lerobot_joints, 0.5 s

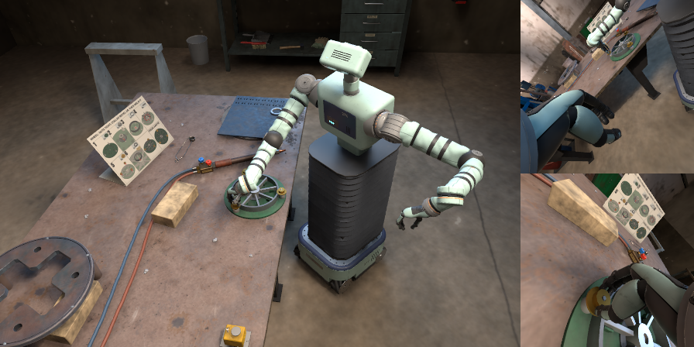R joints 65 5 -25 45 48 -138 163, 603 -148 59, 0 1 -100, 8 -100 -1, 21, tips 8 21 104, 21 55 105, 5 55 104. L joints -33 74 51 102 145 -99 -26, 299 520 242, 0 0 -100, -64 77 0, 19, tips 13 -24 104, 18 -56 106, 3 -55 105. Torso joints 230. Base. Camera 1231 957 1361, -43 -61 -67, -78 63 -7
{"right_j1.pos": 65.2, "right_j2.pos": 5.0, "right_j3.pos": -25.3, "right_j4.pos": 45.1, "right_j5.pos": 48.4, "right_j6.pos": -137.6, "right_j7.pos": 162.6, "right_grip.pos": 26, "right_thumb_x.pos": 8.1, "right_thumb_y.pos": 21.3, "right_thumb_z.pos": 103.9, "right_index_x.pos": 20.6, "right_index_y.pos": 54.7, "right_index_z.pos": 104.7, "right_middle_x.pos": 5.3, "right_middle_y.pos": 55.0, "right_middle_z.pos": 104.0, "left_j1.pos": -33.0, "left_j2.pos": 74.4, "left_j3.pos": 51.2, "left_j4.pos": 102.3, "left_j5.pos": 145.2, "left_j6.pos": -99.0, "left_j7.pos": -26.2, "left_grip.pos": 23, "left_thumb_x.pos": 12.8, "left_thumb_y.pos": -24.2, "left_thumb_z.pos": 104.1, "left_index_x.pos": 17.9, "left_index_y.pos": -55.7, "left_index_z.pos": 105.7, "left_middle_x.pos": 3.2, "left_middle_y.pos": -55.1, "left_middle_z.pos": 104.8, "t1.pos": 229.7, "forward.pos": 0.0, "left.pos": 0.0, "turn_left.pos": 0.0}

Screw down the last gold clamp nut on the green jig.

{"right_j1.pos": 57.0, "right_j2.pos": 16.4, "right_j3.pos": -37.5, "right_j4.pos": 68.7, "right_j5.pos": 49.2, "right_j6.pos": -125.9, "right_j7.pos": 136.4, "right_grip.pos": 45, "right_thumb_x.pos": 12.5, "right_thumb_y.pos": 13.4, "right_thumb_z.pos": 104.1, "right_index_x.pos": 20.7, "right_index_y.pos": 62.5, "right_index_z.pos": 104.8, "right_middle_x.pos": 5.5, "right_middle_y.pos": 63.7, "right_middle_z.pos": 105.1, "left_j1.pos": -33.1, "left_j2.pos": 74.2, "left_j3.pos": 51.3, "left_j4.pos": 102.4, "left_j5.pos": 145.2, "left_j6.pos": -99.0, "left_j7.pos": -26.2, "left_grip.pos": 24, "left_thumb_x.pos": 12.9, "left_thumb_y.pos": -23.6, "left_thumb_z.pos": 104.2, "left_index_x.pos": 17.9, "left_index_y.pos": -55.8, "left_index_z.pos": 105.7, "left_middle_x.pos": 3.7, "left_middle_y.pos": -55.3, "left_middle_z.pos": 104.8, "t1.pos": 229.9, "forward.pos": 0.1, "left.pos": 0.0, "turn_left.pos": 0.0}
